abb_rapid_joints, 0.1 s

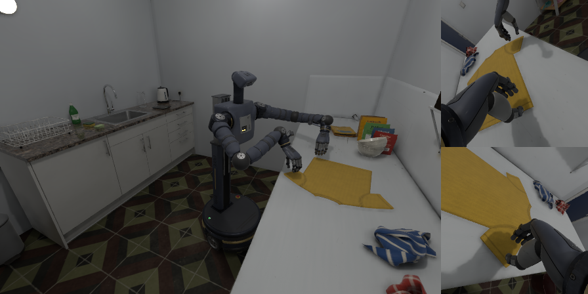R joints 66 26 -69 116 36 -105 80, 510 -58 932, 0 0 -100, 99 -13 0, 34, tips 15 22 124, 21 71 125, 4 71 125, -12 72 122, -27 74 109. L joints 65 56 -58 89 104 -75 -52, 544 253 937, 2 -1 -100, -19 98 -2, 33, tips 15 -23 124, 21 -71 126, 4 -71 126, -12 -72 122, -28 -74 109. Torso joints 652. Base. Camera 901 -1080 1525, -63 66 -41, 73 68 -1
T_ROB_R: MoveAbsJ [66.5,25.6,-69.0,115.7,36.2,-105.1,79.9], vmax, fine, tool0;
T_ROB_R: g_MoveTo 33.9;
T_ROB_R: Set_thumb [15.1,22.4,124.1];
T_ROB_R: Set_index [21.0,71.2,125.3];
T_ROB_R: Set_middle [4.0,71.2,125.2];
T_ROB_R: Set_ring [-12.4,71.8,121.8];
T_ROB_R: Set_little [-27.3,74.1,109.1];
T_ROB_L: MoveAbsJ [65.0,55.8,-57.8,89.4,104.5,-75.5,-52.0], vmax, fine, tool0;
T_ROB_L: g_MoveTo 33.4;
T_ROB_L: Set_thumb [15.3,-23.0,124.1];
T_ROB_L: Set_index [20.9,-71.4,125.6];
T_ROB_L: Set_middle [4.1,-71.4,125.5];
T_ROB_L: Set_ring [-12.4,-71.8,121.7];
T_ROB_L: Set_little [-27.5,-74.1,109.2];
Set_torso [652.4];
Set_base [0.0,0.0,0.0];

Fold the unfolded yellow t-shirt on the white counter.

T_ROB_R: MoveAbsJ [65.6,25.4,-69.7,115.6,35.1,-104.8,80.6], vmax, fine, tool0;
T_ROB_R: Set_thumb [15.0,23.1,124.5];
T_ROB_R: Set_index [20.9,71.3,125.3];
T_ROB_R: Set_middle [4.1,71.0,125.4];
T_ROB_R: Set_ring [-12.5,71.8,121.8];
T_ROB_R: Set_little [-27.0,74.3,109.3];
T_ROB_L: MoveAbsJ [65.2,52.4,-59.2,87.1,104.6,-77.7,-55.3], vmax, fine, tool0;
T_ROB_L: g_MoveTo 33.6;
T_ROB_L: Set_thumb [15.4,-22.7,124.1];
T_ROB_L: Set_index [20.9,-70.9,125.2];
T_ROB_L: Set_middle [4.1,-71.8,125.2];
T_ROB_L: Set_ring [-12.4,-71.7,121.7];
T_ROB_L: Set_little [-27.6,-74.2,109.2];
